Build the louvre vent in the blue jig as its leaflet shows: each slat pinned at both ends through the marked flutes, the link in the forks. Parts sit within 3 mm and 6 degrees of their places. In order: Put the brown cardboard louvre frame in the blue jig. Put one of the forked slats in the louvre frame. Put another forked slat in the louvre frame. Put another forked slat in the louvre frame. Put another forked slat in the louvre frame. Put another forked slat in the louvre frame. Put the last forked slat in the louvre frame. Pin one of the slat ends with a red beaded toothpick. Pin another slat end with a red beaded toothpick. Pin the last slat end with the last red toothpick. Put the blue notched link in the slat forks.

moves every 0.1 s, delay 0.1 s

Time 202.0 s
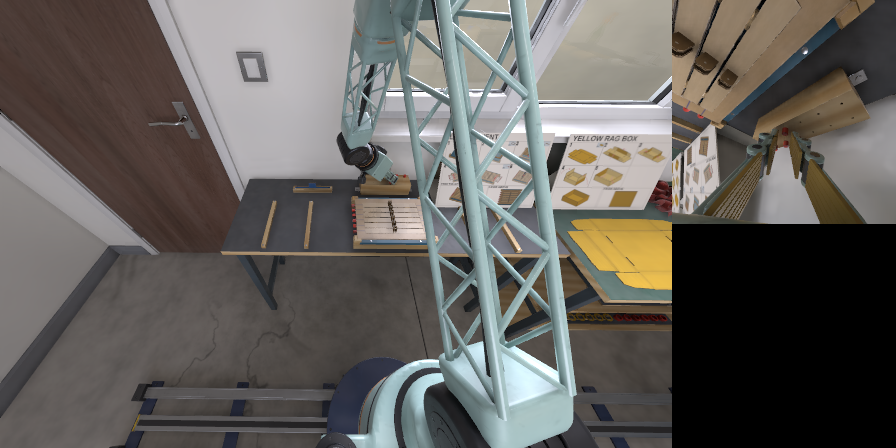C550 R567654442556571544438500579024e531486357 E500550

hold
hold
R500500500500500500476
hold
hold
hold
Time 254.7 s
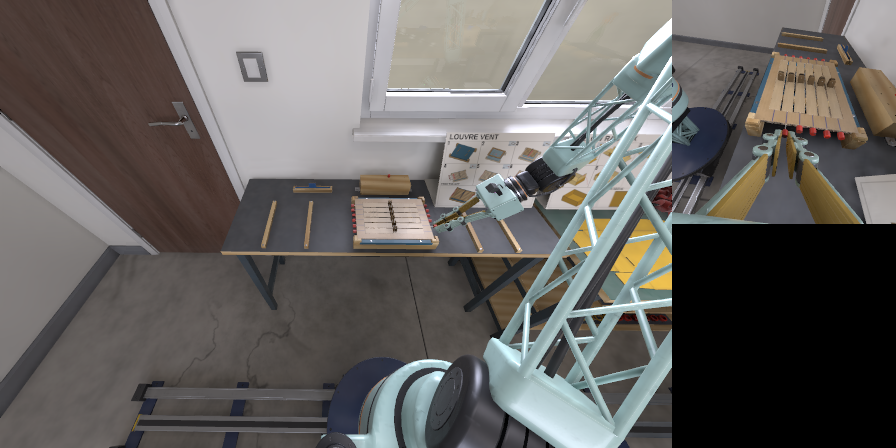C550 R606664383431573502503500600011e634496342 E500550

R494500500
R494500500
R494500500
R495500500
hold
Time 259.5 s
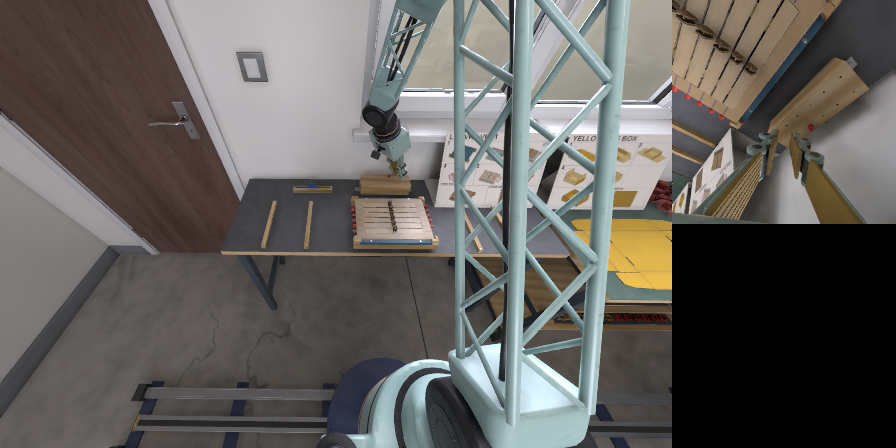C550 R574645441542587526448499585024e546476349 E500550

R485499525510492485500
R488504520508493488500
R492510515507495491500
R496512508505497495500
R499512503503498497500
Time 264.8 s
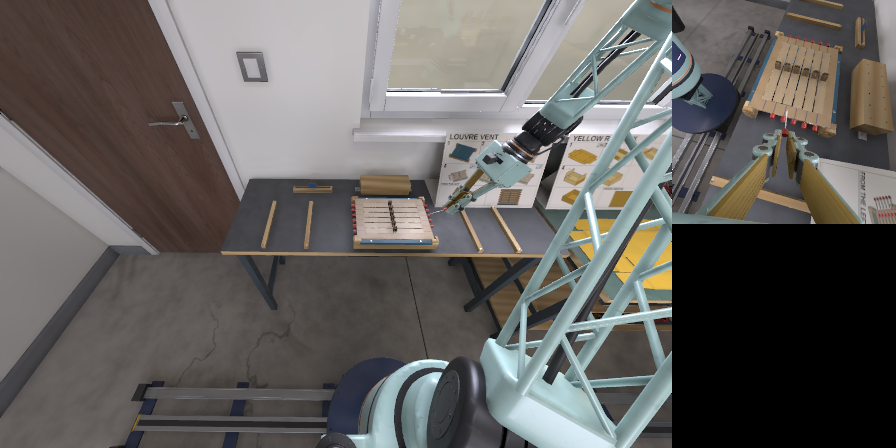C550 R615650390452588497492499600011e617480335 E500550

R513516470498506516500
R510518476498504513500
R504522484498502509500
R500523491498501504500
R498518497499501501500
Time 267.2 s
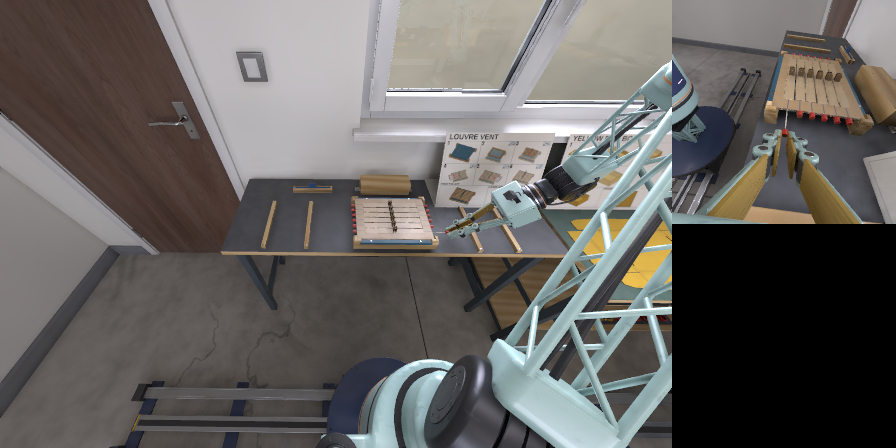C550 R616664375429571502503500600011e642498337 E500550

R494500500
R494500500
R494500500
R494500500
R494500500
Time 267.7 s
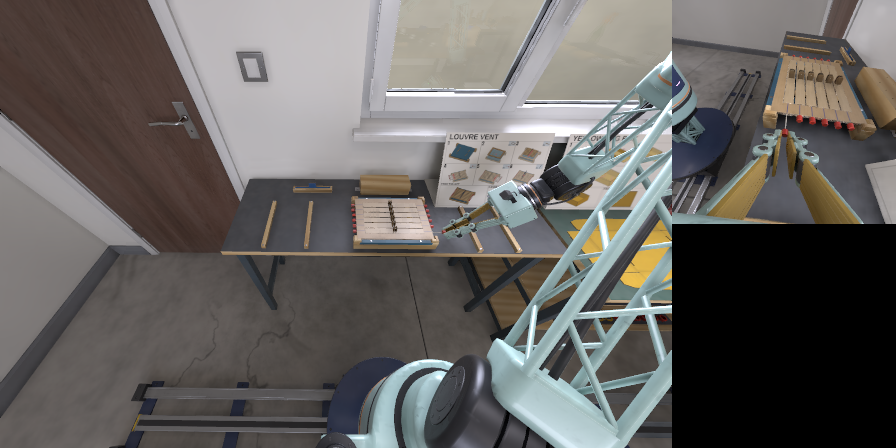C550 R613664376429571502503500600011e640497337 E500550

R494500500
R494500500
R494500500
R494500500
R494500500
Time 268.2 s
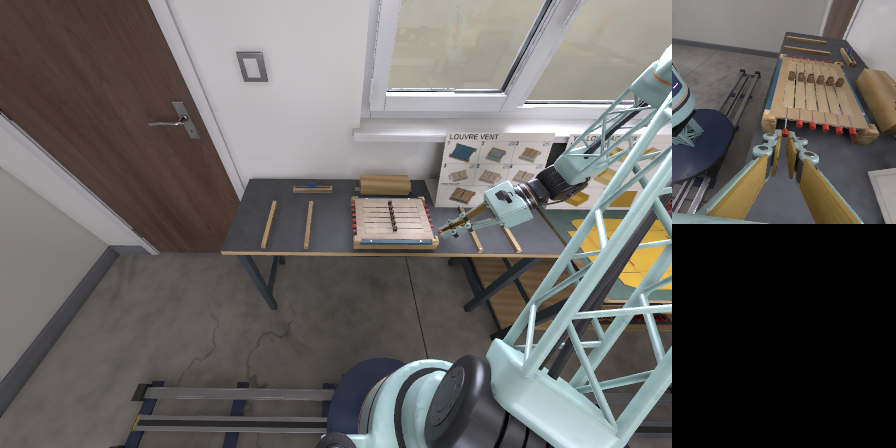C550 R610664376429571502503500600011e639497338 E500550

R494500500
R494500500
R494500500
R494500500
R493500500
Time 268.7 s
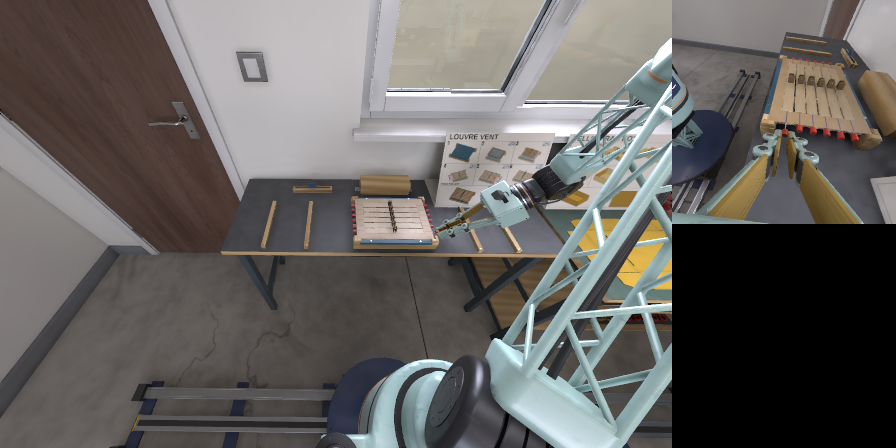C550 R607664376429571502503500600011e637496339 E500550

R500500500
hold
R504500500
hold
hold
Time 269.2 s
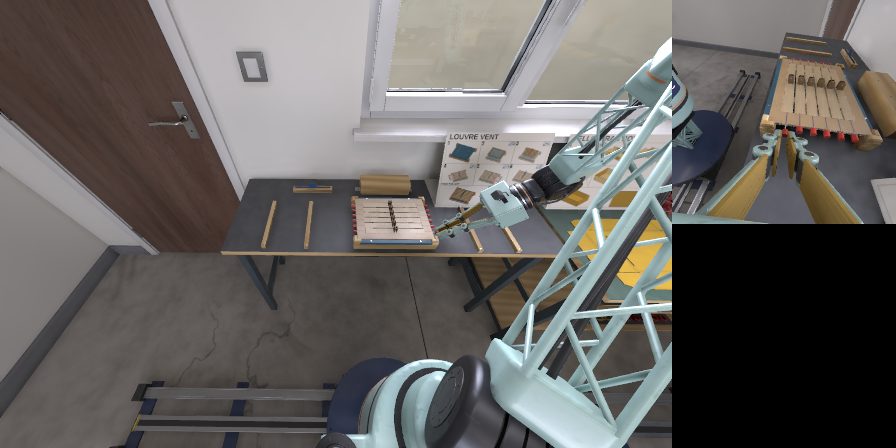C550 R607664376429571502503500600011e637496339 E500550

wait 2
R498500500
R495500500
R494500500
R493500500
R494500499
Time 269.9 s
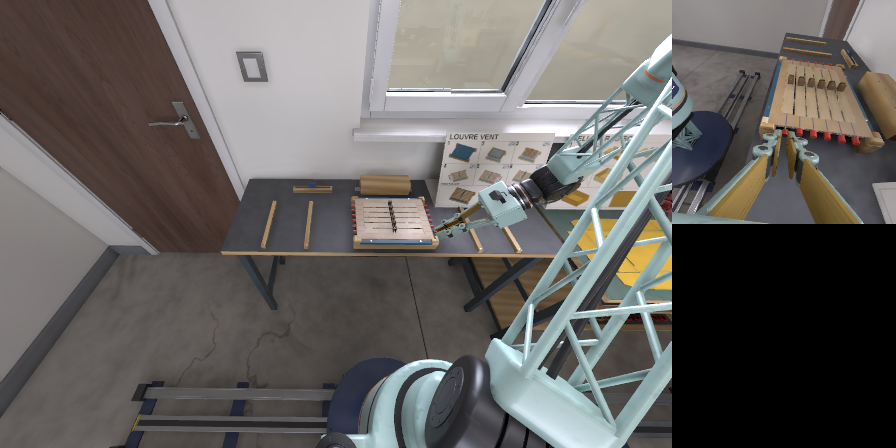C550 R605664376429571502503500600011e636496339 E500550

R494501500
R497500500500500501500
hold
hold
R500500500
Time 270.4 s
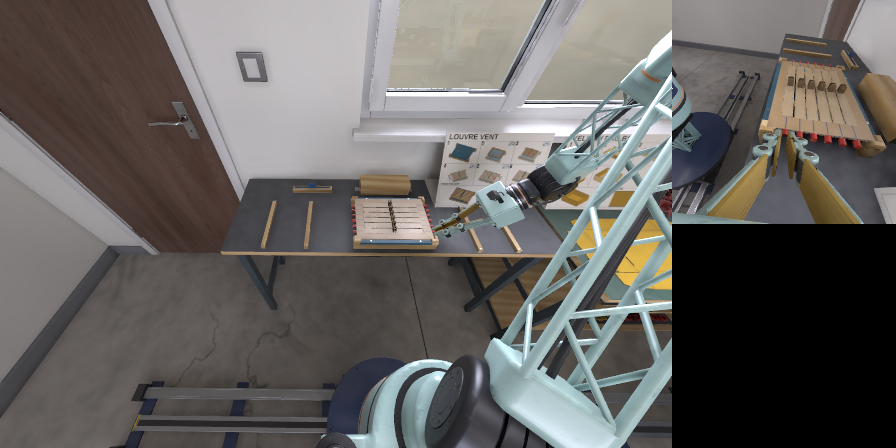C550 R603664376429570502503500600011e635496340 E500550

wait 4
R500500500
hold
hold
hold
R500500500500500500510
R500500500500500500504
hold
hold
hold
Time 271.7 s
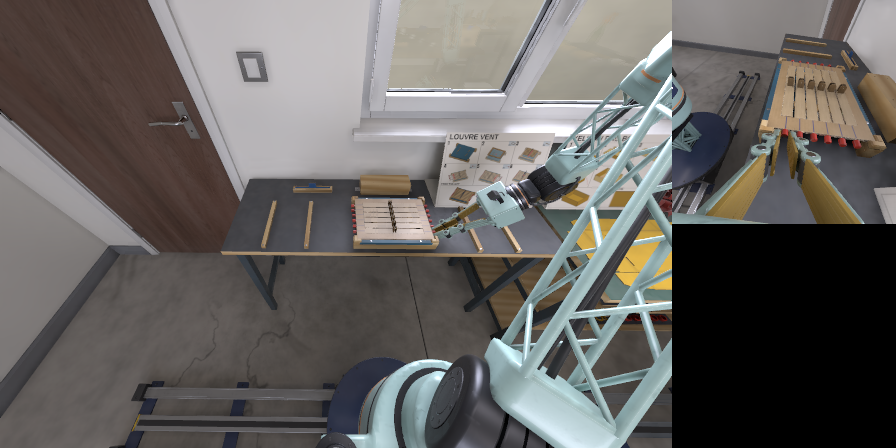C550 R603664376429570502503500600015e636496340 E500550

hold
R504495500
R506489500
R505476500
R499468502499500499515
R488468506498500497500
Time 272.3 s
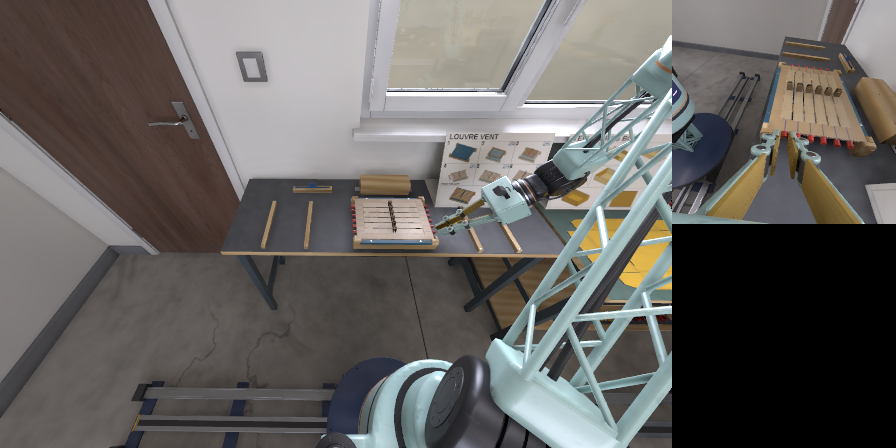C550 R605658376429570502503500600015e635492337 E500550

R476475513497498494500
R463481520496497492500
R455484525496497490500
R451487526496497488500
R451487526496497488500
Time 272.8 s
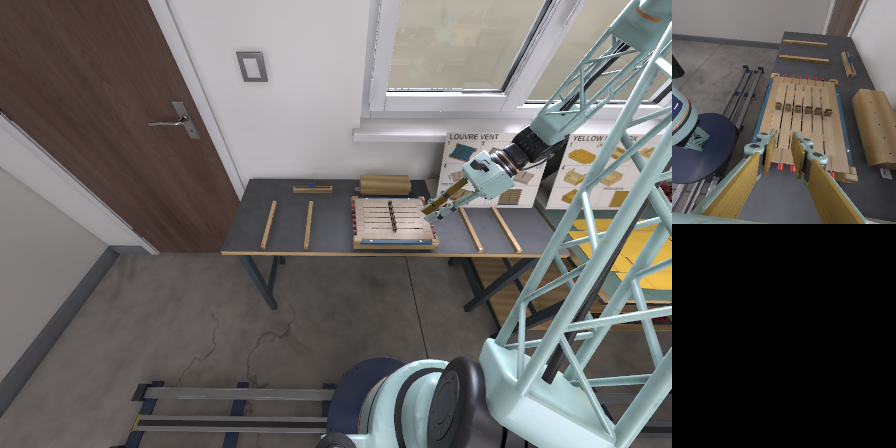C550 R589646385440580495500507600030e613479336 E500550

R452487527496497489500
R451487527496497489500
R450486527496497489500
R448488528497498489500
R446490530498498489500
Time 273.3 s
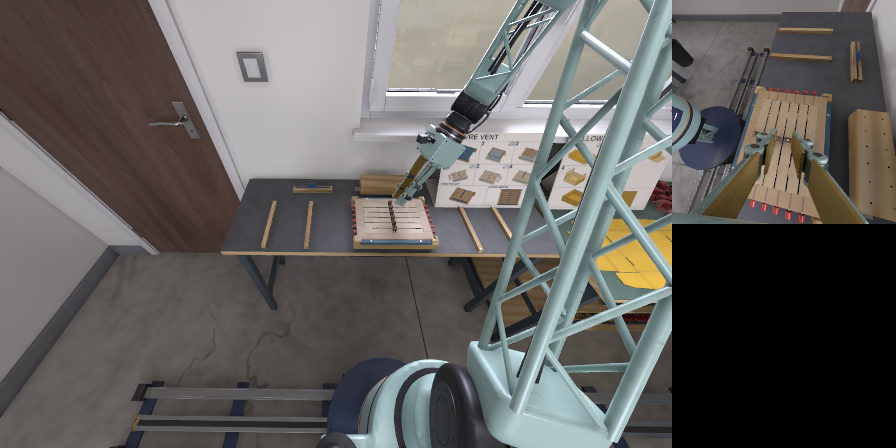C550 R564639400459590484497516599030e583472340 E500550

R442493531499499489500
R439495533501499490500
R438498534502499491500
R438501534504500491500
R438504534505501492500
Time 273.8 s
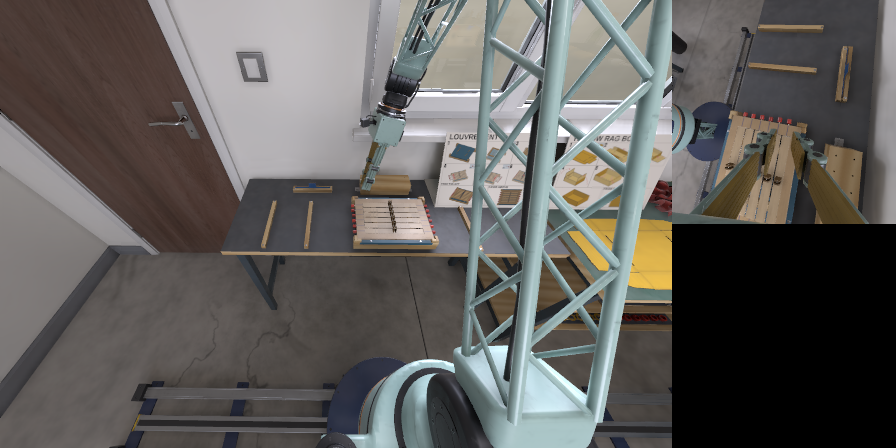C550 R533636417479596481498519598030e556474346 E500550

R438506533507501494500
R439509534508501495500
R439510533508501495500
R442511532508501495500
R448510529508501496500
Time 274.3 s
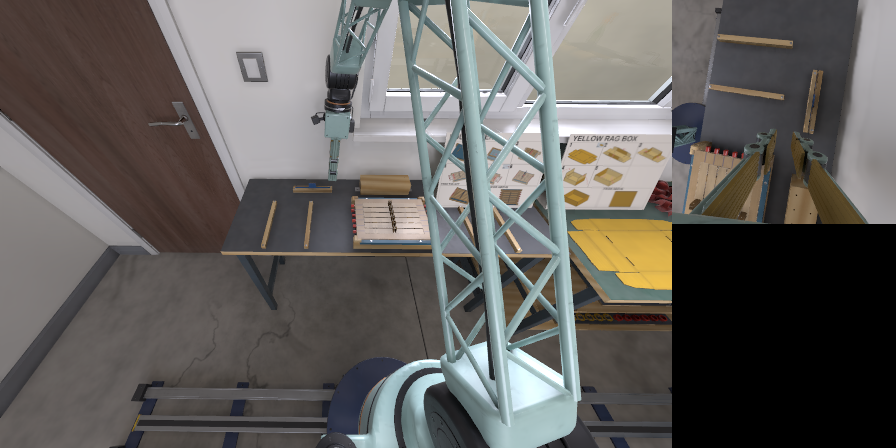C550 R501640435493599489501511599030e532482353 E500550

R457510524508501497500
R465512520506501497500
R474515515505500498500
R481519511504500499500
R490518507
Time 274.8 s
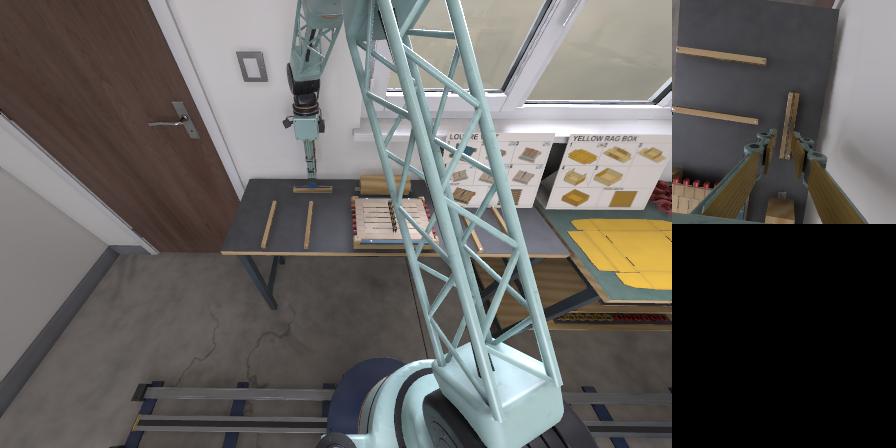C550 R482646446501600497502503600030e515492358 E500550

R496514503
R501508500
hold
R501501500501500501500
hold
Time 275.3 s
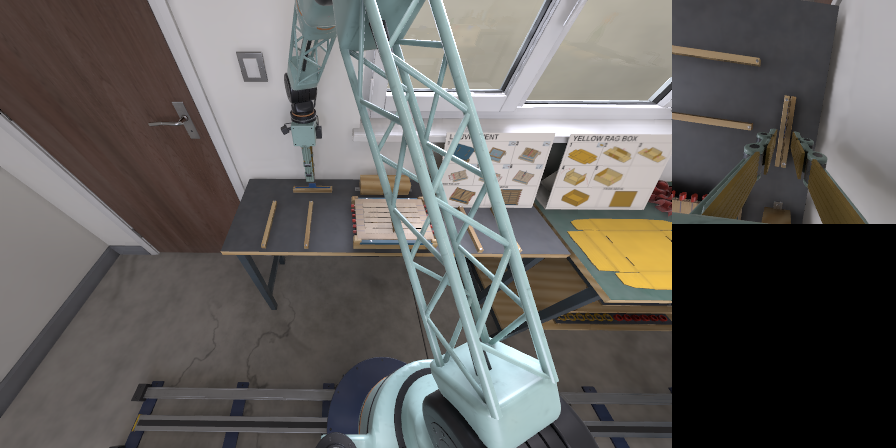C550 R480651447500600499503501600030e512495360 E500550

hold
R501503501
R502508501
R503515502
R503519501
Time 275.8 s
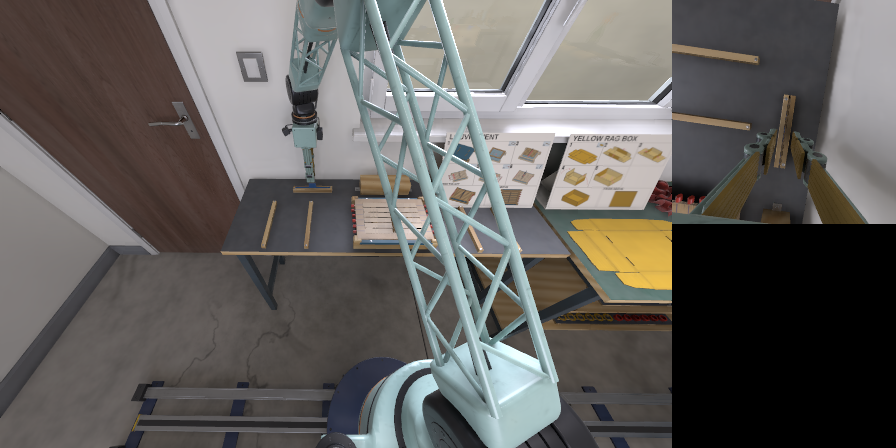C550 R481653448500600500503500600030e513496360 E500550

R502521501
R500519500
R500514500
R500508499
hold
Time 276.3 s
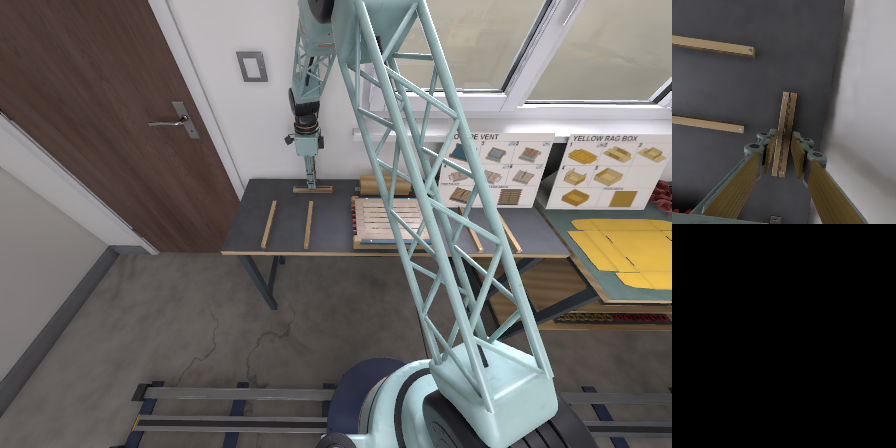C550 R481662448500600499503501600030e512501364 E500550

R500501500
hold
R500500500500500500470
R500500500
hold
hold
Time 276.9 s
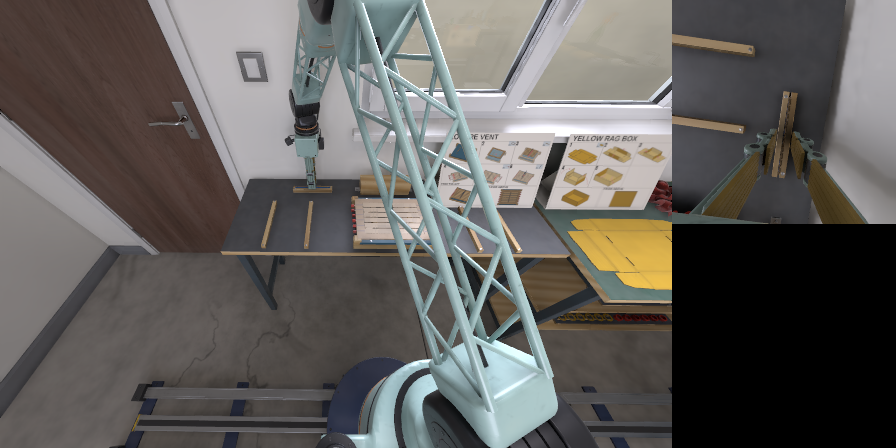C550 R481662448500600500503500600026e512501364 E500550

hold
hold
hold
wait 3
R500494500
R500486500
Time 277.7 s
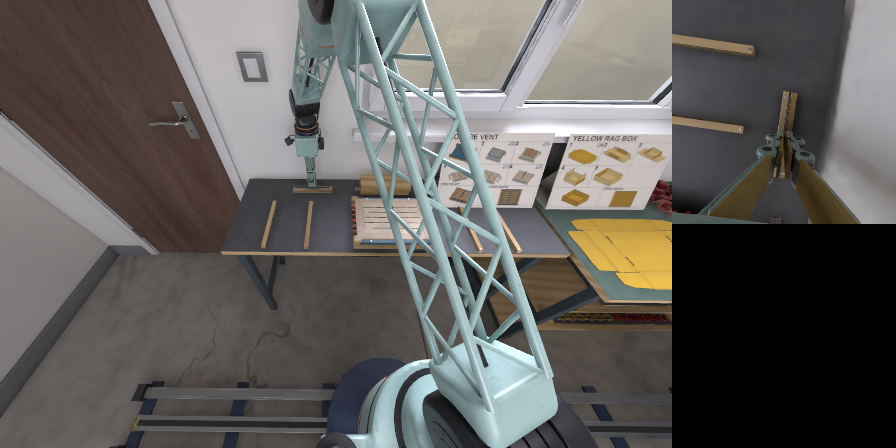C550 R481662448500600500503500600002e512501364 E500550

R500472500500501500500
R502462499
R507458495500504500500
R513463492499507500500
R523475486499512500500
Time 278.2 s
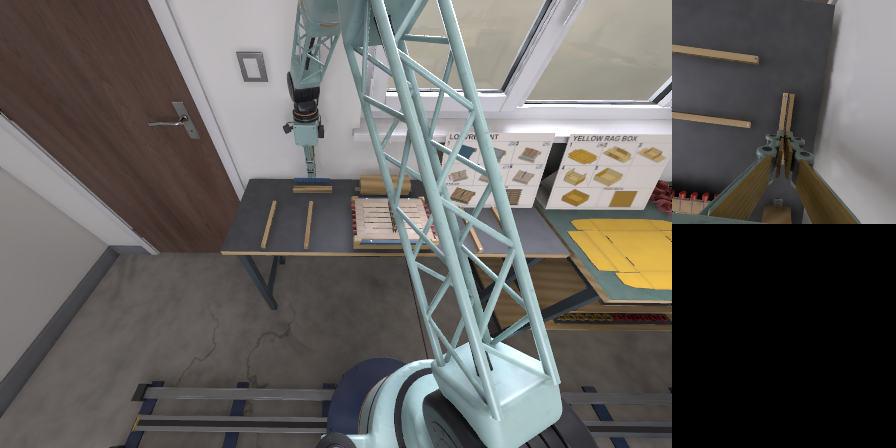C550 R482648447500600501505499600002e515492358 E500550

R532487480499517500500
R542496473499523500500
R548497469498527499500
R554497466498529499500
R555497465498530499500
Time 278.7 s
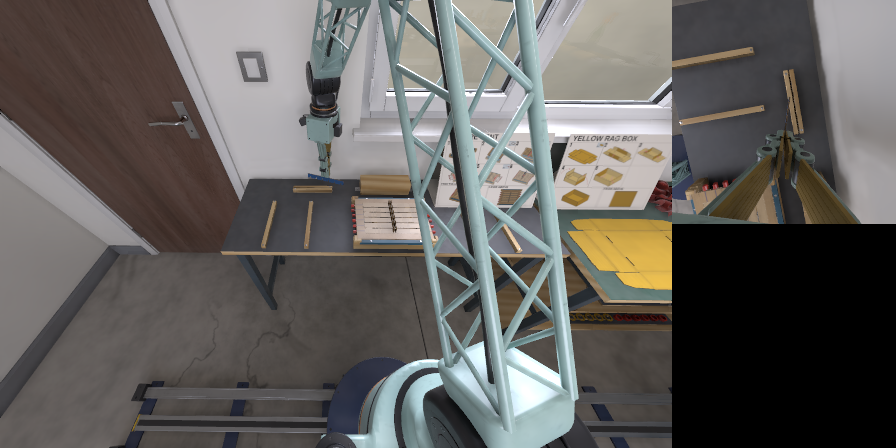C550 R500641436499600501539499592002e526479348 E500550

R556498464498530499500
R556498464498530498500
R557497464498531498500
R555497465498530498500
R552498467498529498500
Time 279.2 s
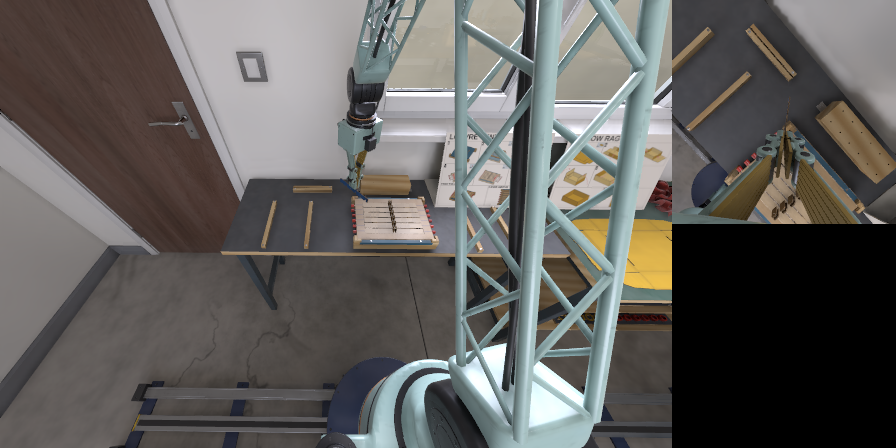C550 R528639416498600502581500558002e542467337 E500550

R548498470498526498500
R543498473498523498500
R538499475498521499500
R532500479498518498500
R528502483498515498500
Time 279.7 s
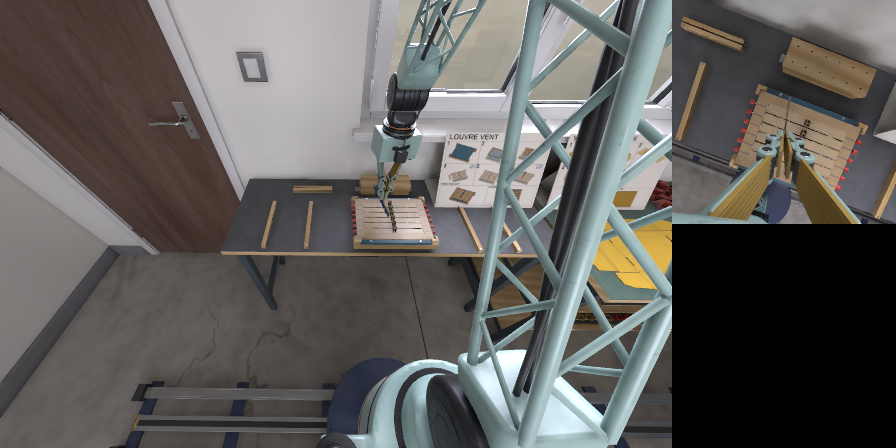C550 R552638400498600501599501516002e555460328 E500550

R521508488498511498500
R515513492499508499500
R507514496
R502511498
R500506500
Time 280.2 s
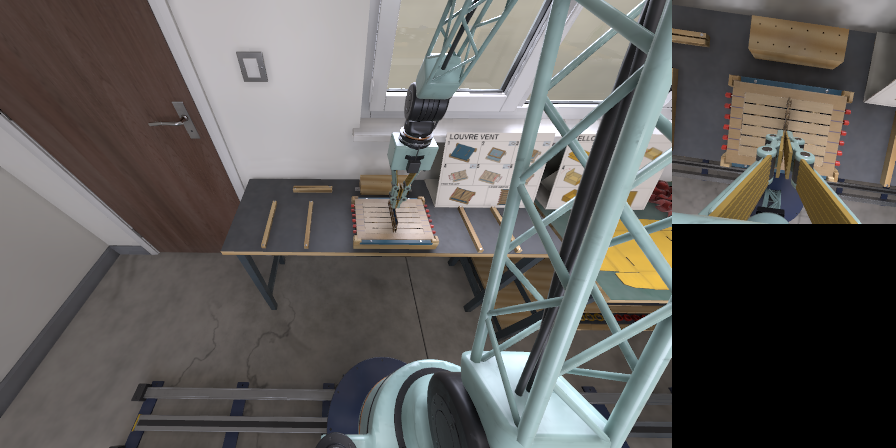C550 R562643394499600500600501497002e560461328 E500550

hold
hold
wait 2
R500502500
R500504500
R500506500
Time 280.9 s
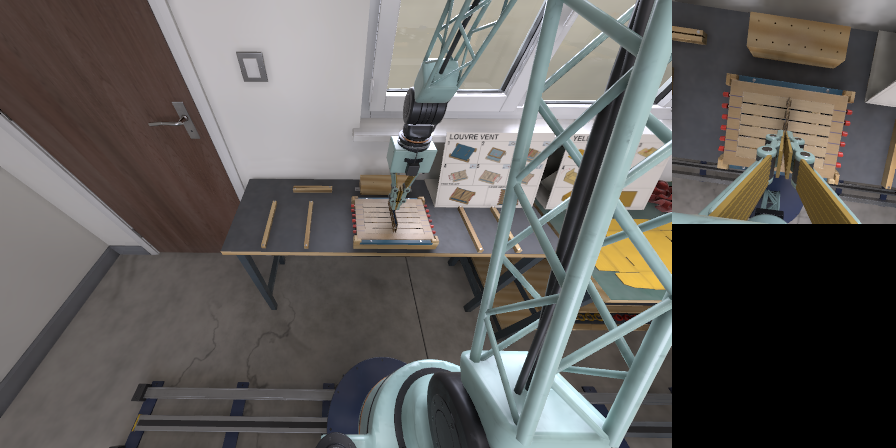C550 R562644394500600500600500497002e559461329 E500550

R500506500
R500506500
R500506500
R500506500
R500506500
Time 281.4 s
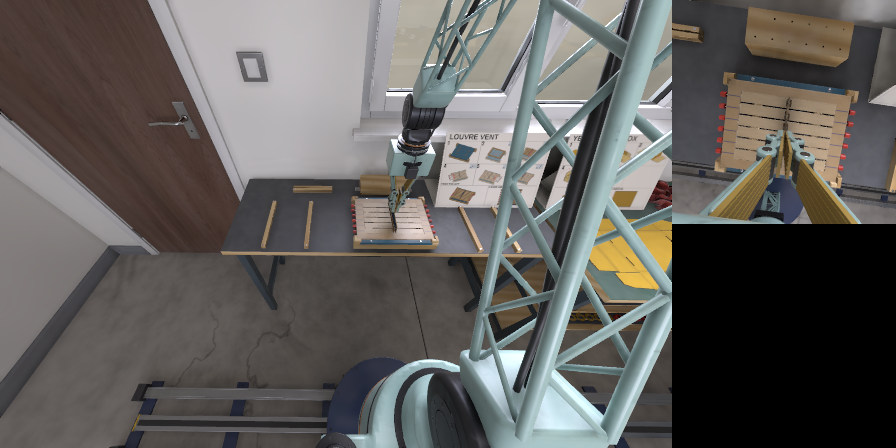C550 R562648394500600500600500497002e560463332 E500550

R500506500
R500504500
R500502500
hold
hold
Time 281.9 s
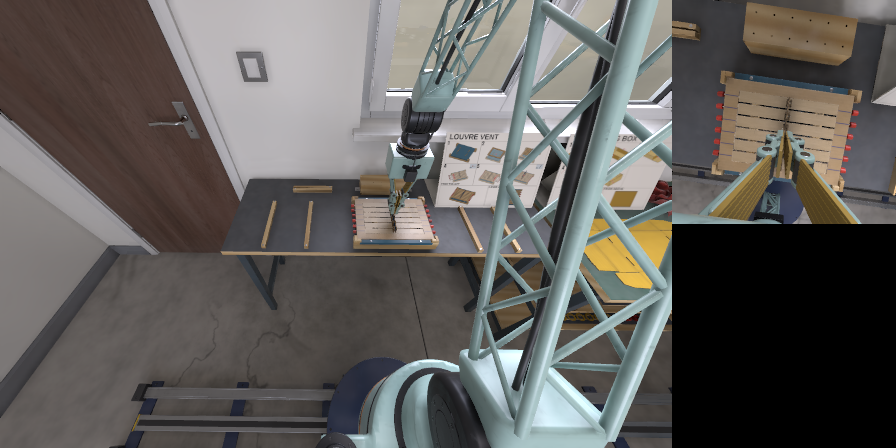C550 R562650394500600500600500497002e560464334 E500550

R500500500500500500514
hold
hold
hold
R500497500
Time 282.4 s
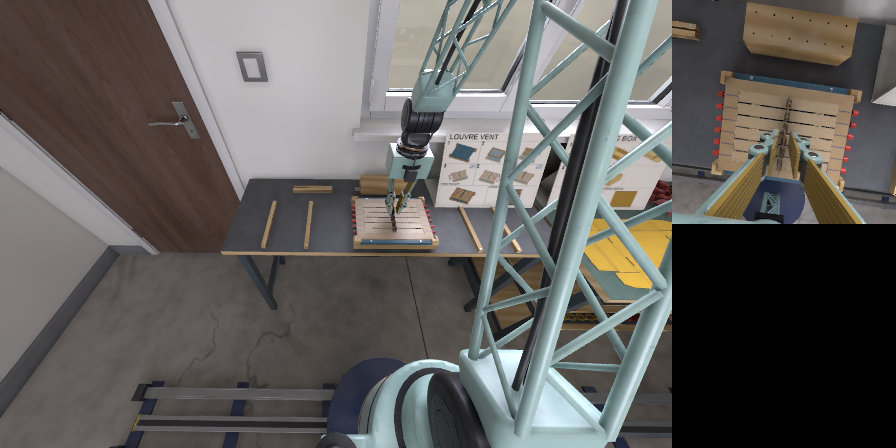C550 R562650394500600500600500497020e560464334 E500550

R500492500
R502485500500500500480
R505479501
R514478502
R529485505
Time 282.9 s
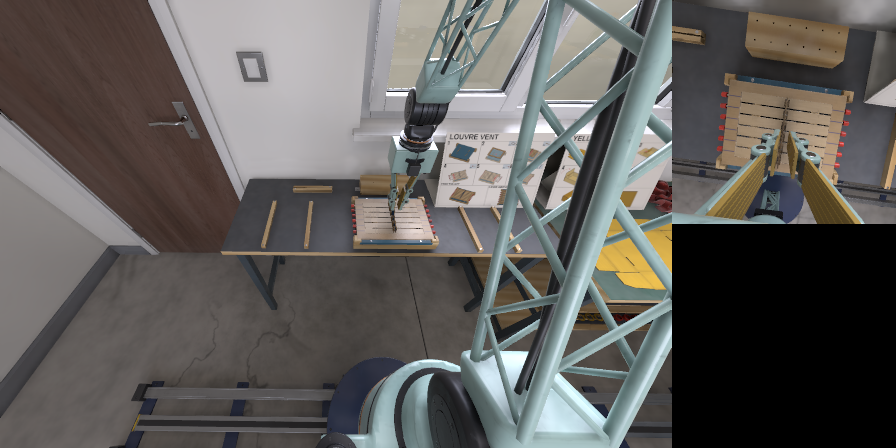C550 R563643394500600500600500497008e560461329 E500550

R542493506
R551497507
R554496508
R555497509
R552500508
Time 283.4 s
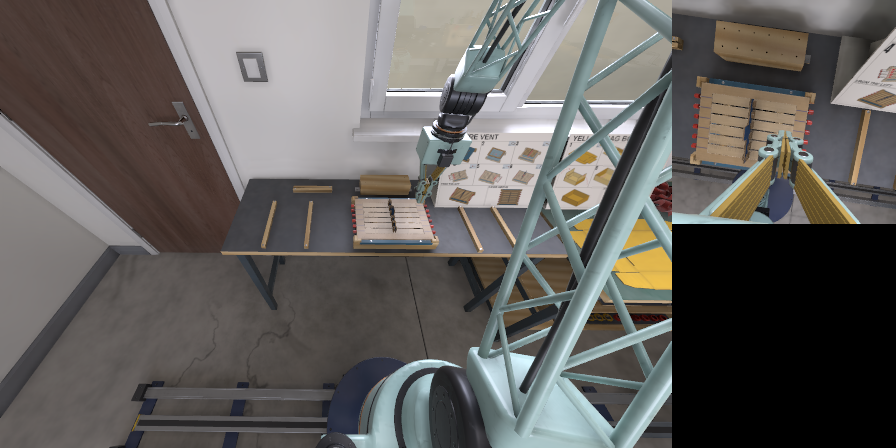C550 R587639397498600500600502497000e572461327 E500550

R545505506
R535513505
R522523503
R512530502
R504533501
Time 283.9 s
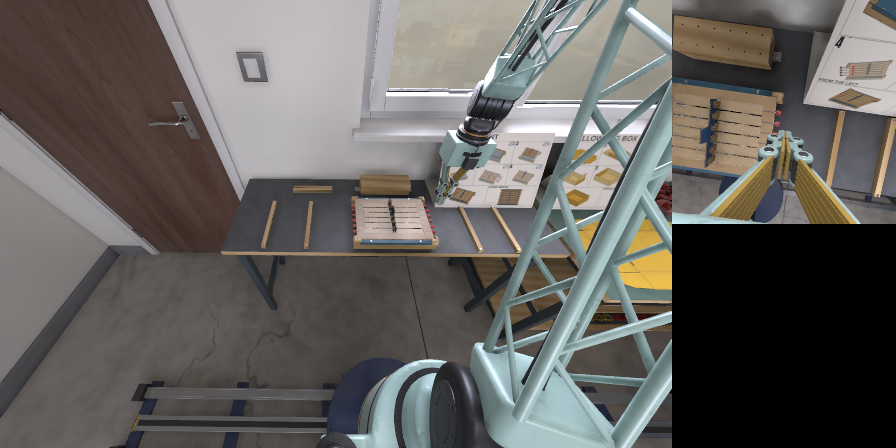C550 R605645400498600499600502497000e585466331 E500550

R500533500
R499530499
R498522499
R496513500
R494506500
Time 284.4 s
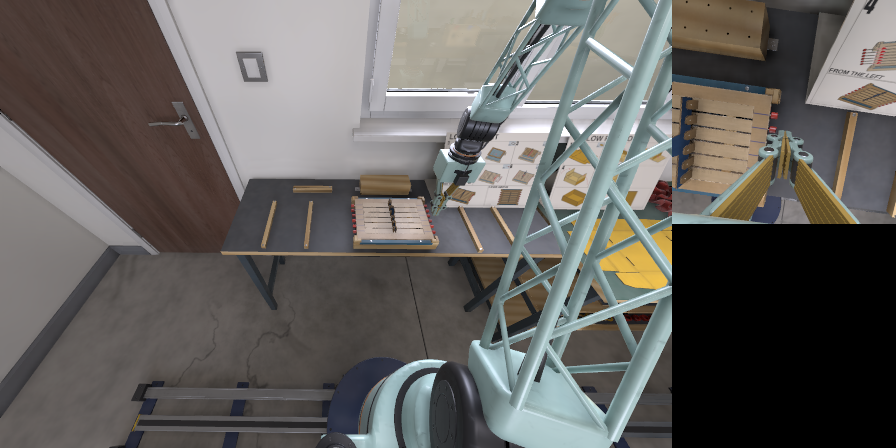C550 R605660399499600499600501497000e587474341 E500550

R494502500
R495501500
hold
hold
hold
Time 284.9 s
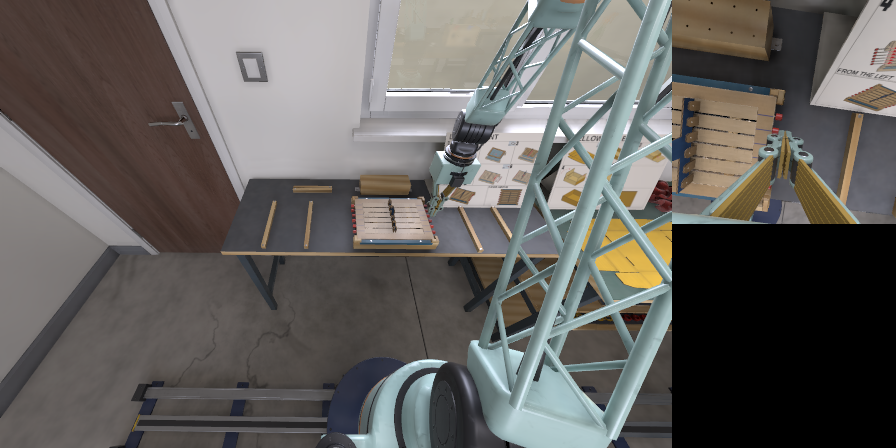C550 R603661400500600500600500497000e586474343 E500550

R501500500
R505500500
R508500504
R507500511
R503500518
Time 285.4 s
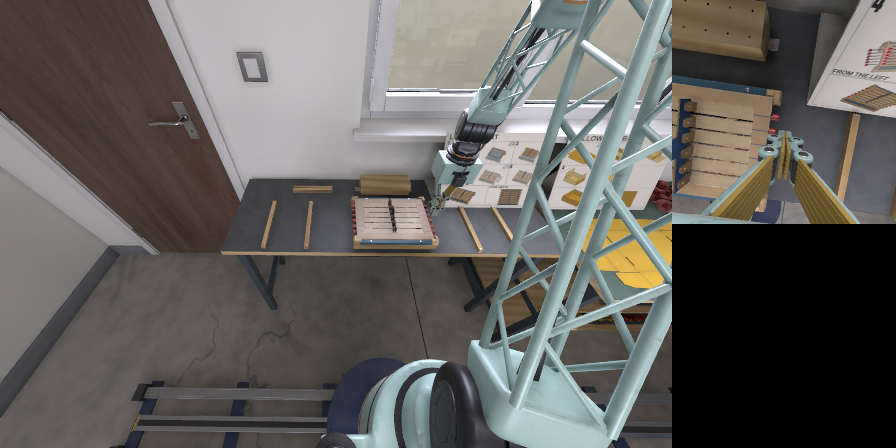C550 R605661401500600500600500497000e587475343 E500550

R501501522
R499501520
R497500514
R494499507
R493500502
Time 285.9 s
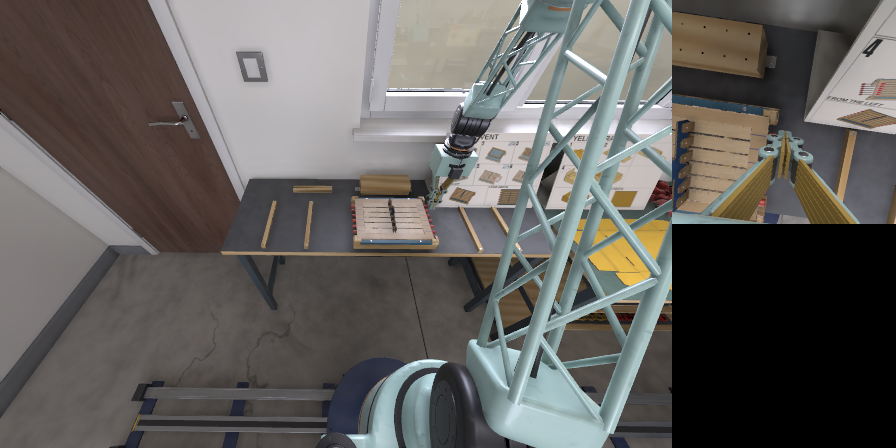C550 R605661410500600499600500497000e587478347 E500550

R494500500
hold
hold
hold
R502500500
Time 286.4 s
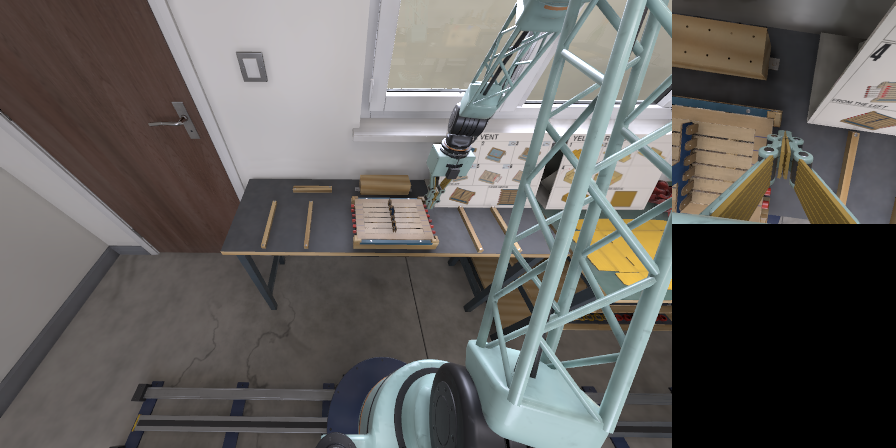C550 R603661410500600500600500497000e586478347 E500550

R506500500
R508495500
R506485500
R502471500
R500458500
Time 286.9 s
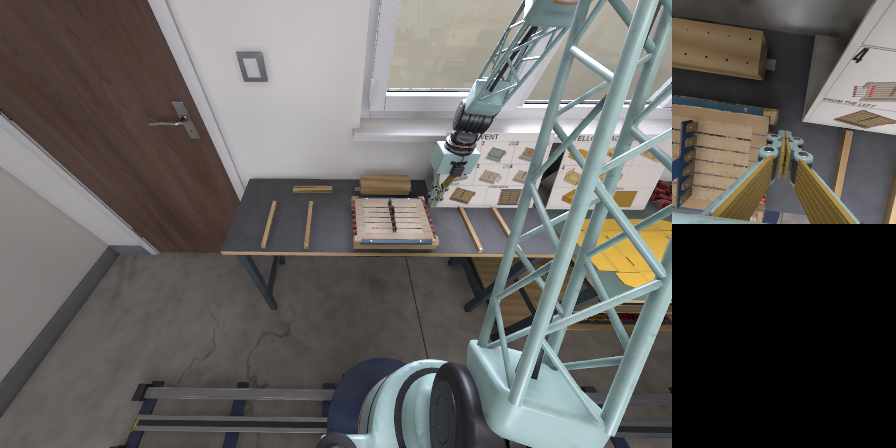C550 R606657410500600500600500497000e587477345 E500550

R493454497
R482460493
R468474488
R455487484
R447497480
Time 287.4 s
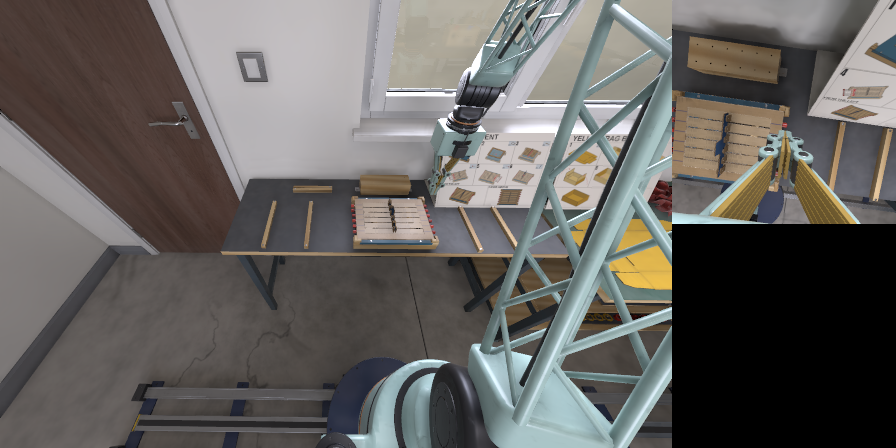C550 R597638406500600501600500497000e579465332 E500550

R444500479
R444500479
R445500479
R445500478
R444500479
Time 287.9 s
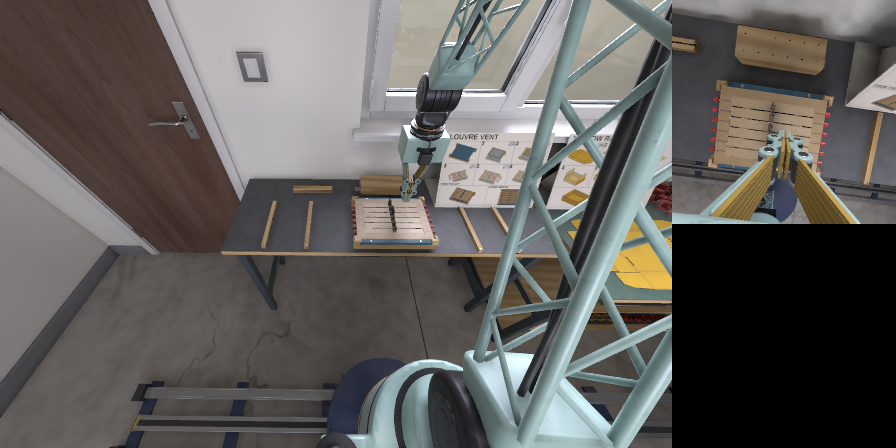C550 R568638396502600501600498497000e563459325 E500550

R444500479
R444501479
R445500479
R444500479
R447502480
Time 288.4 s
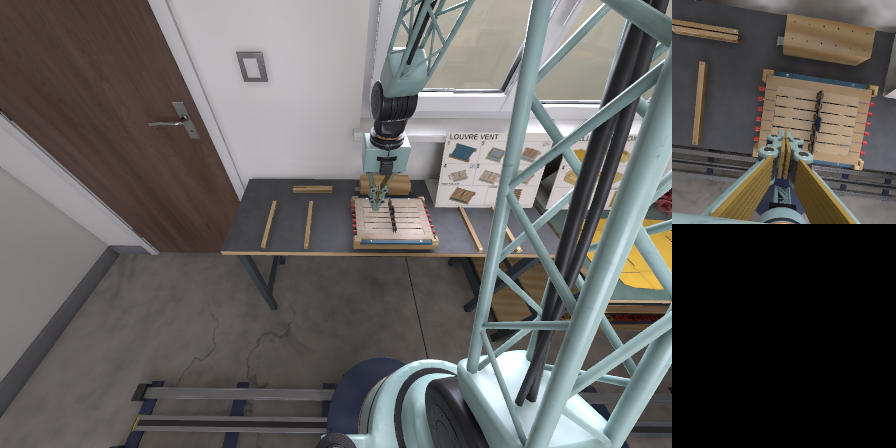C550 R539637386502600501600498497000e547456320 E500550

R451506481
R460513485
R473522490
R485530494
R494534497
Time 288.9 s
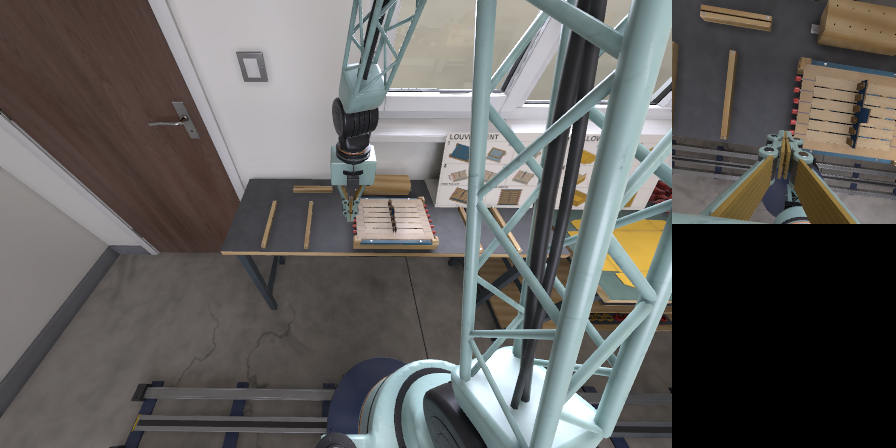C550 R518644379502600500600498497000e534457319 E500550

R498535499
R500532500
R501525500
R504515500
R505507499
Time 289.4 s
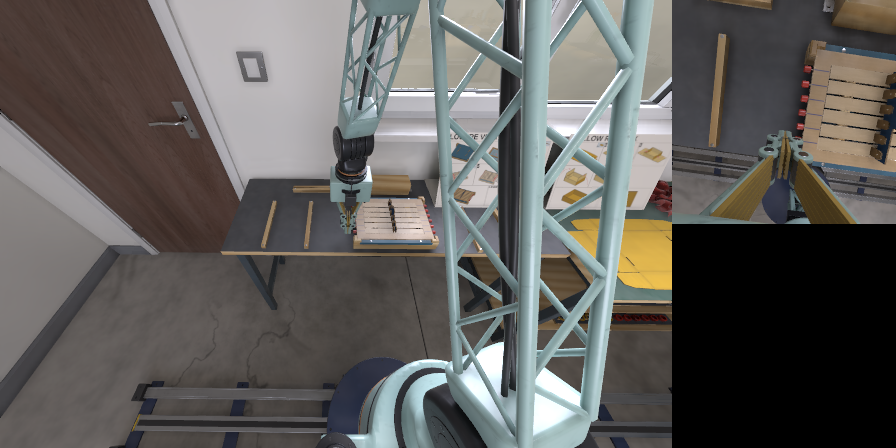C550 R518660378500600499600500497000e530466333 E500550

hold
hold
hold
R503500501
R505500501
R505500500
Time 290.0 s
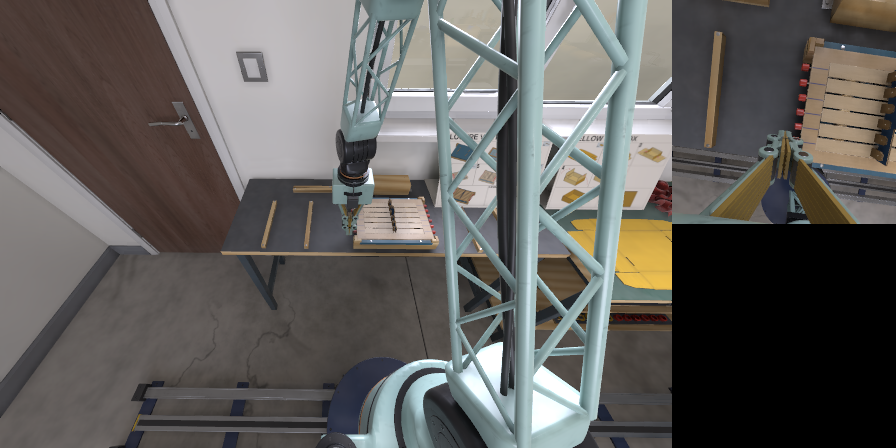C550 R519661378500600500600500497000e531467335 E500550

hold
hold
R499500500
R495500500
R491500502
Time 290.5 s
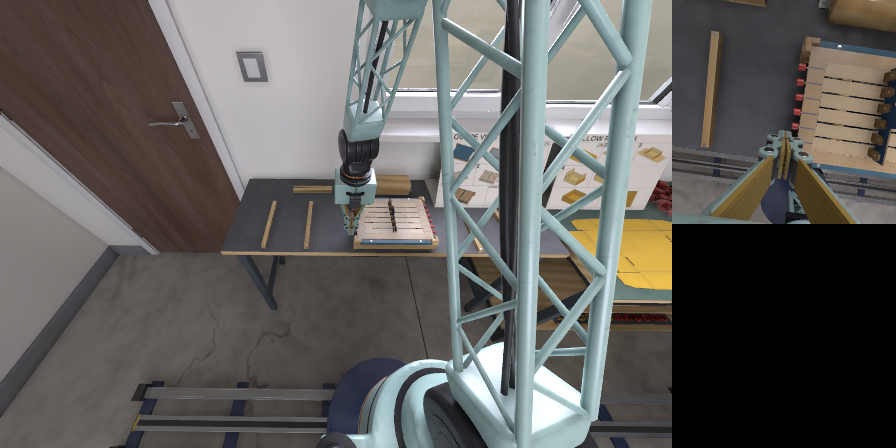C550 R520661378500600500600500497000e532467335 E500550

R492500509
R496500517
R500501524
R500501530
R500501529
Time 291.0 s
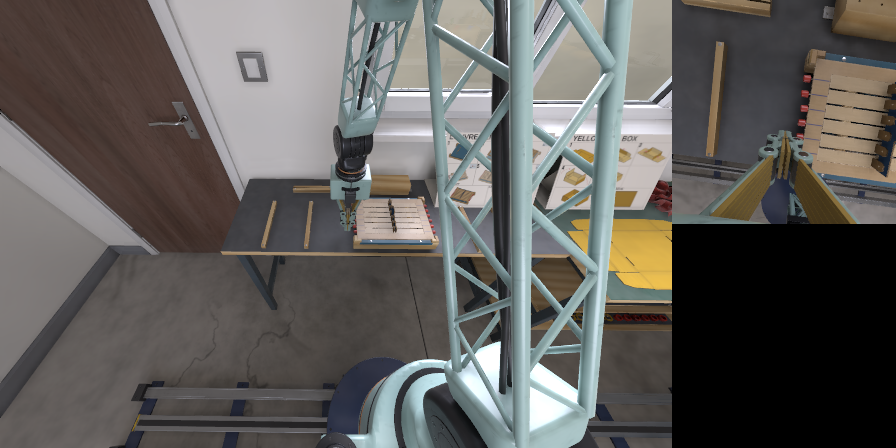C550 R517661385500600500600500497000e530469337 E500550

R500500525
R503500516
R506500508
R507500502
R507500501
